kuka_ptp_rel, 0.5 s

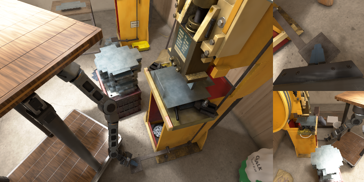R joints 63 35 127 49 22 -50 51, 247 -484 117, 15 -73 -66, -98 -19 -1, 0. Torso joints 27. Camera 30 -631 1373, 53 32 -79, 51 -86 -1

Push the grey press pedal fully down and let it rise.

PTP_REL {A1 -6.28, A2 3.53, A3 3.52, A4 11.04, A5 -2.44, A6 -5.02, A7 4.61}
GRIP(0.4)
